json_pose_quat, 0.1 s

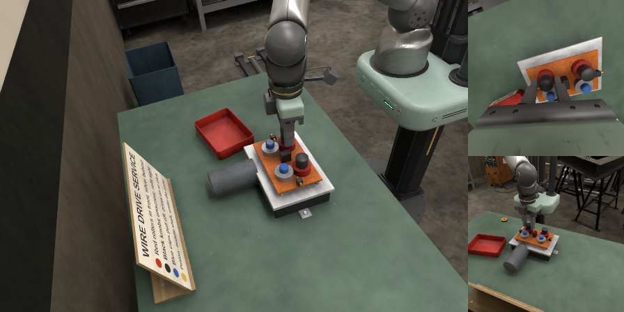R 500 225 105, 0 0 -100, 19 98 0, 34. Camera 727 765 648, -13 -69 -71, -95 30 -12
{"arm": {"position": [0.500, 0.225, 0.105], "rotation": [0.001, 0.097, 0.995, 0.000], "gripper": 0.034}}

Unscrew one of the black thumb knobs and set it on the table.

{"arm": {"position": [0.500, 0.225, 0.106], "rotation": [0.001, 0.166, 0.986, 0.000]}}
